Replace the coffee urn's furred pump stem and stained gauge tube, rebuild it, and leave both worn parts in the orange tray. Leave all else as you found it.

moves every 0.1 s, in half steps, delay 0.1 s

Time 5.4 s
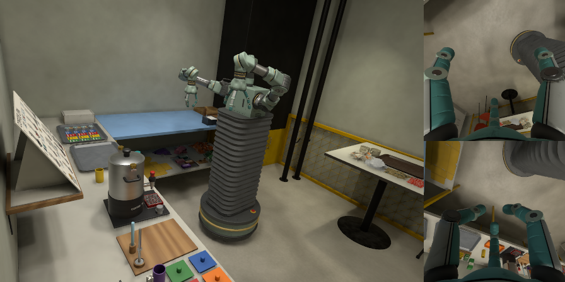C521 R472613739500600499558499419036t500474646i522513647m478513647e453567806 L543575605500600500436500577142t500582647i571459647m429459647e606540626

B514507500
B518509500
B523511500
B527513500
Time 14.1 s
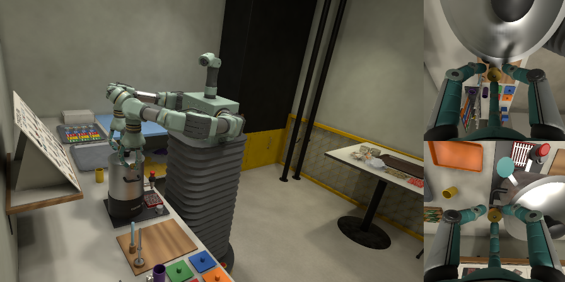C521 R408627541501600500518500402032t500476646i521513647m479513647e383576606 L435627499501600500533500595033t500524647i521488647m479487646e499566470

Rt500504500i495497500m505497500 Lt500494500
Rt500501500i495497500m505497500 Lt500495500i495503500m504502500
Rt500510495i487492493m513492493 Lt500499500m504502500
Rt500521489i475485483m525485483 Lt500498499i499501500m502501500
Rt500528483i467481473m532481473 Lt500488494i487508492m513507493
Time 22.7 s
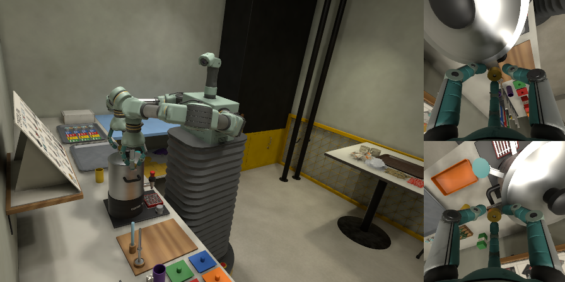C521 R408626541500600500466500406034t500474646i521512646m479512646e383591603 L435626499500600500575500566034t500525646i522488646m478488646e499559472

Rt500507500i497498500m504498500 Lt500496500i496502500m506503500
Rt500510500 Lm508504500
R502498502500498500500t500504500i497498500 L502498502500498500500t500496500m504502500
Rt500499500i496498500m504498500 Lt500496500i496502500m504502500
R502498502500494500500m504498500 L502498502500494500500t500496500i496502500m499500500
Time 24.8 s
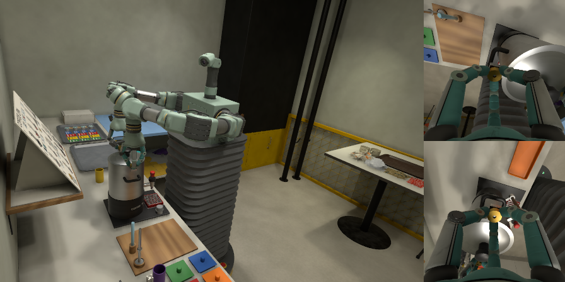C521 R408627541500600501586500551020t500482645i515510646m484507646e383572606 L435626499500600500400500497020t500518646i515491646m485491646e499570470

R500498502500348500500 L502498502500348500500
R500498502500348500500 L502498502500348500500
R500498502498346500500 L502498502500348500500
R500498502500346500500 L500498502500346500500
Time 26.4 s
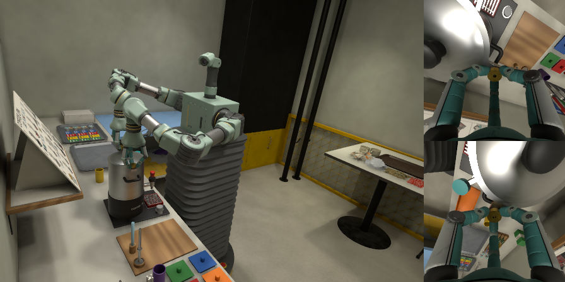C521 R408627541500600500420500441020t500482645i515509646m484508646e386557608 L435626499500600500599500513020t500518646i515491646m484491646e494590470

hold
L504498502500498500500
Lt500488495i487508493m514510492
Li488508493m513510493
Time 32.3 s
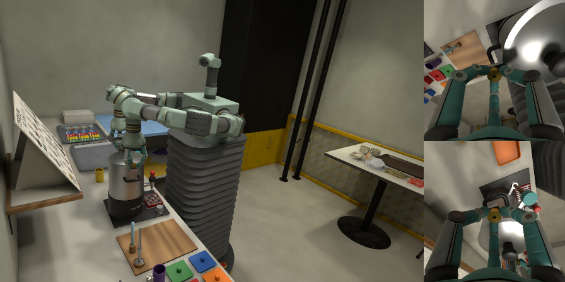C521 R408626541500600501600500490020t500482646i515509646m484508646e383576606 L435626499500600501418500557020t500518645i516491646m485491646e499566470

R502496502500348500500 L502496502498348500500
R502496502500346500500e504476500 L502498502498346500500
R502496502500346500500 L502498502500346500500
R502496502500346500500 L502498502500346500500
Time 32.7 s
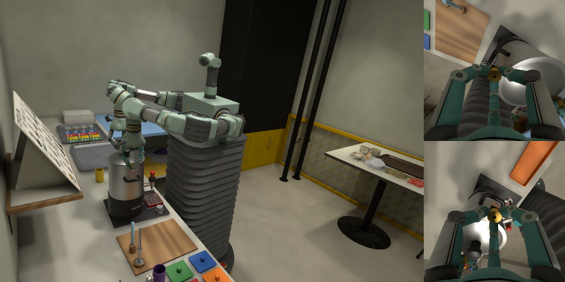C521 R408626541500600501573500568020t500482646i515509646m484508646e383571606 L435626499500600500403500476020t500518645i516491646m485491646e499570469

R502496502500348500500 L502498502500348500500i480508489
R502496502500348500500 L502498502500348500500
R502496502500348500500 L502498502500348500500e488536501
R502496502500346500500 L502498502500346500500
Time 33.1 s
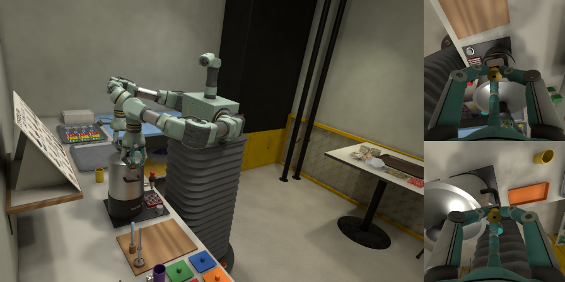C521 R408626541499600500497500600020t500482646i515509646m484508646e384566607 L435626499499600500454500411020t500518645i516491646m485491646e499575469

R502496502500346500500 L500498502500346500500
R502498502500348500500t500514493i482488489m521491488 L500498502500346500500
R502498502500348500500 L500498502500348500500
R502498502500348500500 L502498502500348500500
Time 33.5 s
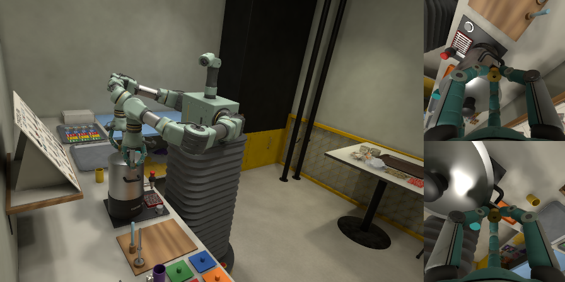C521 R408626541499600500423499563020t500482646i515509646m485508646e385562607 L435626499499600500537500407020t500518645i516491646m485491646e497581469

R502496502500346500500 L502498502500348500500e483540507
R502496502500346498500 L502498502500348498500
R502498502500354500500 L500498502500354500500
R502498500500368500500 L502498502500368500500
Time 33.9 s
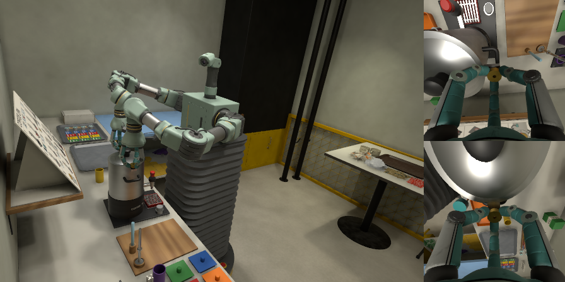C521 R408626541500600500401500484020t500482646i516509646m485509646e386559608 L435626499500600500594500466020t500518645i516491646m485491646e496587470

R502498500500400500500 L502498502500398500500
R502496500500438500500 L502498502500438500500
hold
Ri481490489
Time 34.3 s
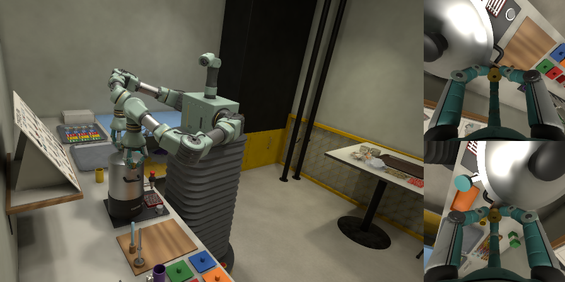C521 R408626541500600500423500436020t500482646i516509646m485509646e386557608 L435626499500600500598500520020t500518645i516491646m485491646e495590470

hold
hold
R502498502500502500500t500511495i485492492m516492491 L502498502500502500500t500489495i485506492m514509492
R502498502500510500500t500504499i495497498m506497498 L502498502500510500500t500496499i495502498m505503498
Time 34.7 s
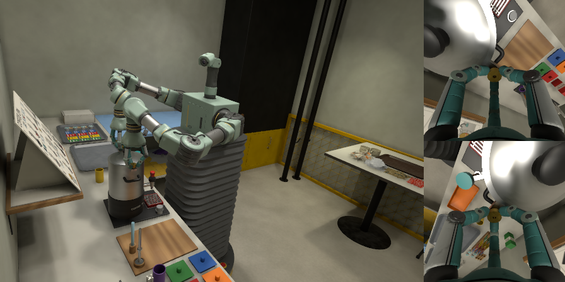C521 R408626541500600500425500434020t500482646i516509646m485509646e386557608 L435626499500600500598500521020t500518646i516491646m484491646e495590470

R502498502500538500500t500499500i501500500m499500500 L502498502500538500500t500501500i501500500m499500500
R502498502500570500500t500498500i502501500m498501500 L502498500500570500500t500502500i502499500m499499500
R502498502500606500500t500497500i502502500m497501500 L502498500500606500500t500503500i503499500m498498500
R502498502500632500500t500496500i503503500m497501500 L502498500500630500500t500504500i503498500m498498500
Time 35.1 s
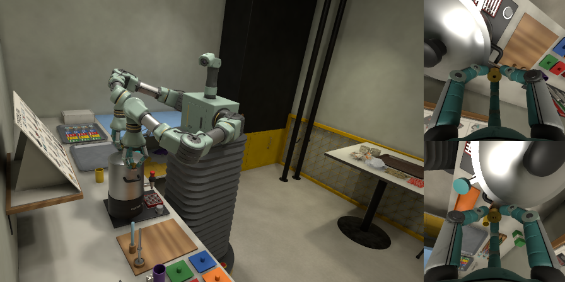C521 R408626541500600500408500460026t500479646i518510647m482511647e386558608 L435626499500600499600500490025t500521646i518489646m482490646e495587470

R502498502500646500500t500497500 L502496502500646500500
R502498502500652500500e494528494 L502496502500652500500i502499500m497498500e506470498
R502496502500652500500t500499500i502501500m498501500 L502496502500654500500t500501500i502499500
R502496502500654500500t500499500 L502498502502654500500t500501500
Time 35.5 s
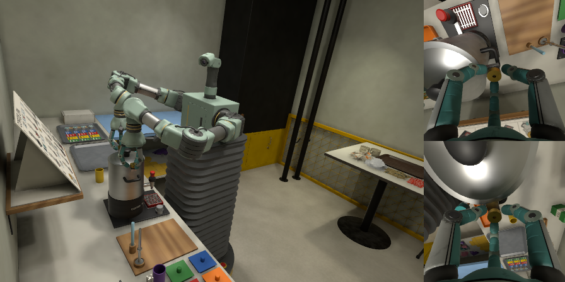C521 R408626541500600500408500540031t500476646i521512647m480511647e385561608 L435626499500600499560499420031t500524646i520488646m479488646e497582469

R502498502500654500500i501501500m498501500 L502498502500652500500t500502500
R502498502500654500500t500499500 L502498502500652500500
R502498502500654500500 L502496502500654502500
R502498502500654500500 L502496502500654500500
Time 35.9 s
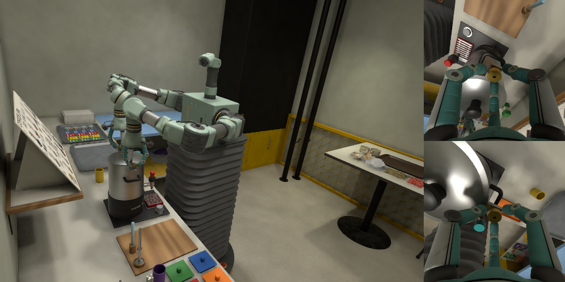C521 R408626541500600500470500596034t500475646i522512647m478512647e384565607 L435626499500600500480500402034t500525646i521487646m479487646e498576469

R502496502500654500500 L502496502500654500500
R502498502500654500500 L502496502500654500500i501500500
R502496502500654502500e495534492 L500496502500654500500
R502498502500654500500 L502498502500654500500
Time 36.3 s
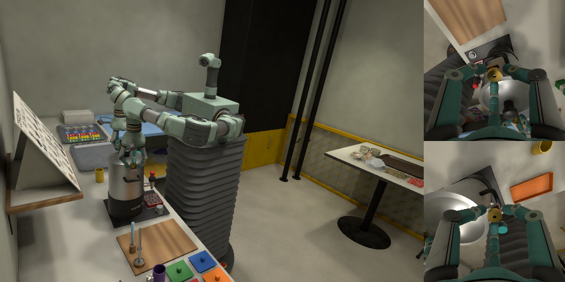C521 R408626541500600500553500585034t500475646i522512647m478512647e383569607 L435626499500600500412500452034t500525646i522487646m479487646e499570470

R502498502500654500500 L502498502500654500500
R502498502500654500500 L502498502500654500500
R502498502502654500500 L502496502500654500500
R502498502502654500500 L502496502500652500500e496482506
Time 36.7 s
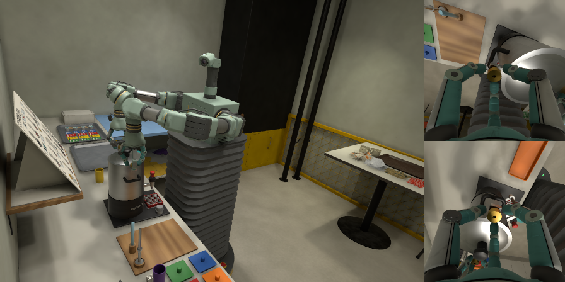C521 R408626541500600500599500515034t500475646i522512647m478512647e383575606 L435626499500600500406500535034t500525646i522487646m479487646e499566470

R502498502500654500500 L502496502502652500500
R502496502500654500500 L502498502500654500500
R502498502500654500500 L500496502500654500500
R502498502500654500500 L502498502500654500500
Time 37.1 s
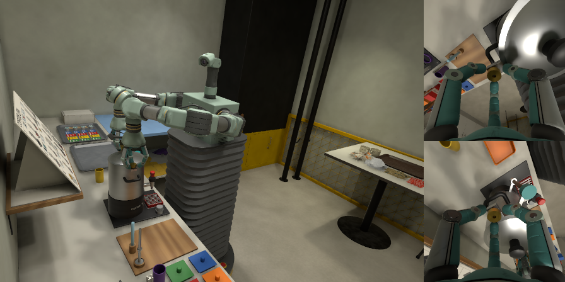C521 R408626541501600500576500435034t500475646i522512647m478512647e383580605 L435626499500600500464500593034t500525646i522487646m479487646e499562471

R502498502500654500500e503544486 L502498502500654500500
R502498502500650500500 L502498502500652500500
R502498502500638500500 L502496502500640500500
R502498502500620500500 L502496502500620500500
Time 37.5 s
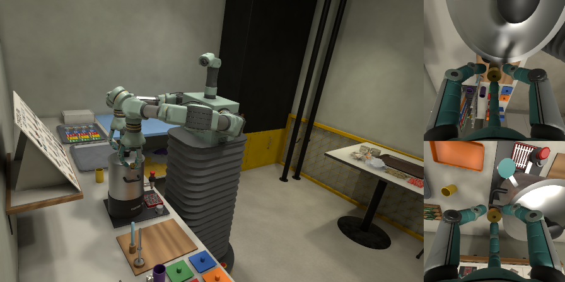C521 R408626541501600500503500400034t500475646i522512647m478512647e383587604 L435626499500600500546500589034t500525646i522487646m479487646e499559472

R502498502500582500500 L502496502500582500500
hold
hold
hold
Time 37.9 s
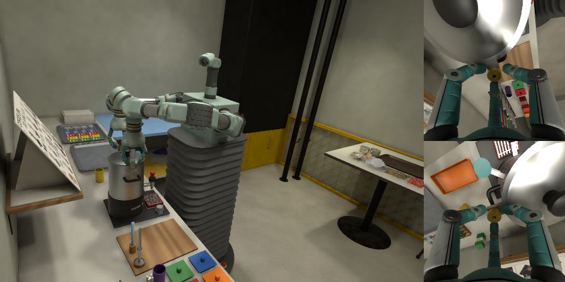C521 R408626541501600500468500405034t500475646i522512647m478512647e383590603 L435626499500600500574500567034t500525646i522487646m479487646e500558473

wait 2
Rt500508500i496497500m505498500 Lt500493500i494504500m504502500
R502496502t500509500 L502498500500498500500t500490500i492505500
R502496502500498500500t500504500i495497500m505498500 Lt500494500i495503500m504503500
R502496502500496500500i495498500m505497500 L502498500500496500500t500501500i496502500m504503500
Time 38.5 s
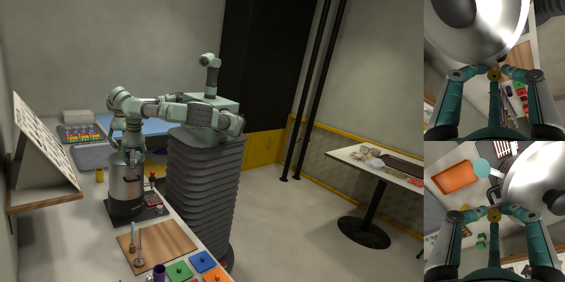C521 R408626541501600500468500405025t500481647i519510647m482511647e383590603 L435626499500600500574500567025t500520647i517490646m481489646e500558473

R500498500500492500500t500501499i498500499m501499499 L502498500500492500500i501499500m504503500
R502498500500482500500t500508497i491495495m509494495 L502498500500482500500t500497499i497502499m503501499
R502498502500456500500t500514494i484491491m516491491 L502498502500456500500t500489496i489506495m509505495
R502496502500426500500t500517492i480489488m520489488 L502498502500426500500t500486495i484508492m513508492
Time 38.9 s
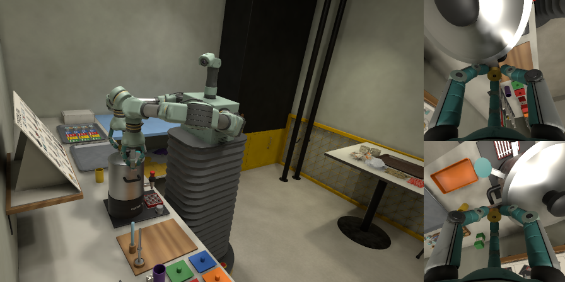C521 R408626541501600500474500404022t500481646i516509646m483509646e383589603 L435626499501600500570500572023t500520646i517491647m484490647e499558473

R500496502500392500500i482489489e498476502 L502498502500392500500t500488495
R500496502500370500500 L502496502500370500500
R500496500498356500500 L502496502500356500500e496526494
R502496500498350500500 L502496502500350500500
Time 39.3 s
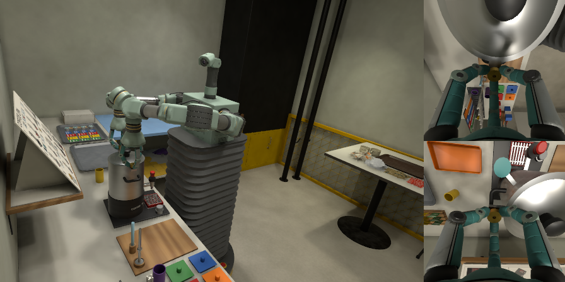C521 R408626541501600501531500405020t500483646i516509646m484509646e383584604 L435626499501600500519500598020t500518646i516492646m485490646e499560472

R502496500498348500500 L502498502500348500500t500488495i484507492m513509493
R502496500500348500500 L502496502500346500500t500487494i482508490m515510491
R502496500500348500500 L502496502498346500500t500485493i480509489m517512490
R502496500500346500500 L502498502498346500500i479509488m518512489
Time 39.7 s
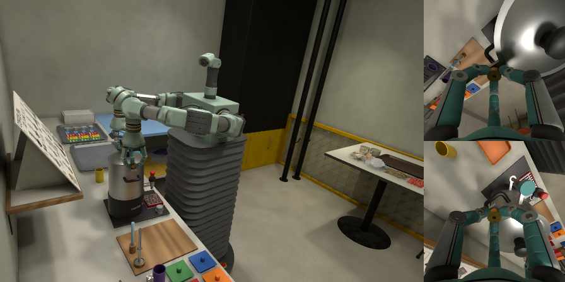C521 R408626541500600501592500460020t500483646i516508646m484509646e383578606 L435626499500600501439500579020t500518646i516492646m485490646e499564471

R502496500498346500500 L502496502500348500500
R504496500498346500500 L502498502500348500500
R504496500500348500500 L502496502500348500500
R504496502500348500500i481491489m519490489 L502498502500348500500e494530496
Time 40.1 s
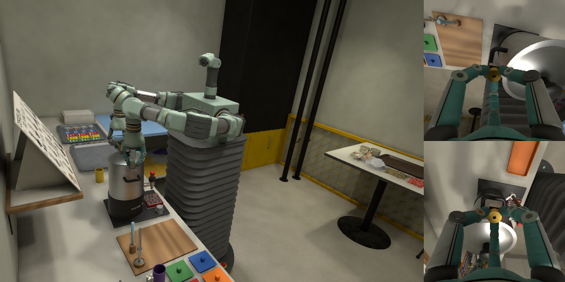C521 R408626541500600500590500543020t500483646i516508646m484509646e383572607 L435626499500600501400500506020t500518646i516491646m485490646e499568470

R504496502500348500500 L502498502500346500500
R504496502500346500500 L502498502500346500500
R504496502500346500500e504480500 L502498502500346500500
R504496502500346500500 L502498502500348500500e490540499
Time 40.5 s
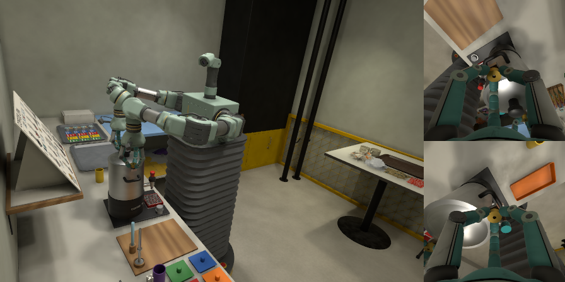C521 R408626541499600500527500596020t500483646i516509646m484509646e384567607 L435626499500600500430500429020t500518646i516491646m485490646e499572469

R504496502500348500500 L502498502500348500500i478508488m517513489
R504496502500348500500 L502498504500348500500
R504496504500348500500 L502498502500346500500
R502496504500346500500 L500498502500346500500
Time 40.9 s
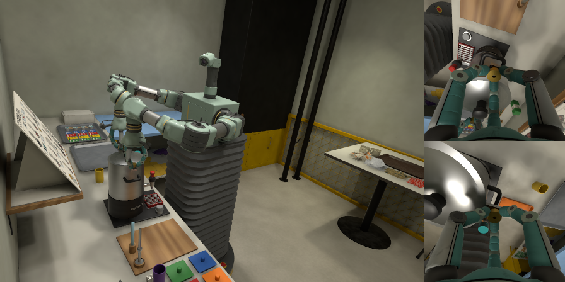C521 R408626541499600500446500584020t500483646i516509646m484510646e385563607 L435626499499600500507500400020t500518646i515491646m485491646e498578469

R502496504500346500500 L500498502500346500500
R502496504500346500500 L500498502500348500500
R502496502500348500500 L500498502500348500500
R500496502500350500500 L500498502500350500500
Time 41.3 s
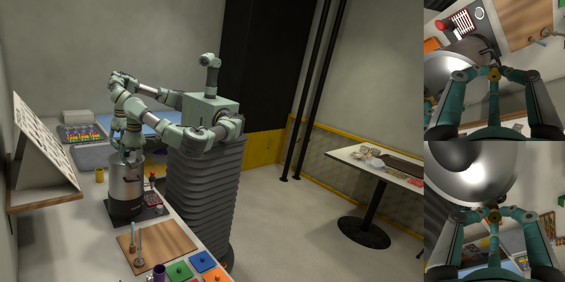C521 R408626541500600499401500514020t500483646i516509646m484510646e386560608 L435626499500600500579500439020t500518646i515491646m484491646e497584469

R500496502500362500500 L500498502500360500500
R500496502500380500500 L500498502500380500500
R500496502500420500500t500516492i482491490 L500498500500418500500
R500496502500456500500
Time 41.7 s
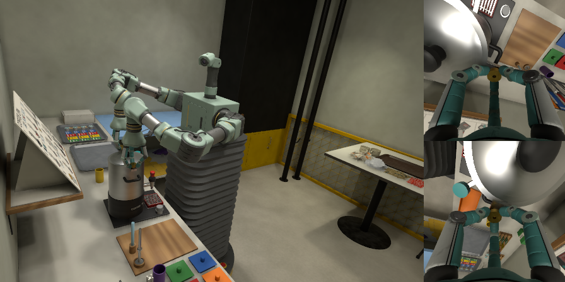C521 R408626541500600500418500443020t500483646i515509646m484509646e386557608 L435626499500600500600500510020t500518646i515491646m484491646e495588470

Li481506490m516510491
Lt500485492i479507488m518511489
hold
hold
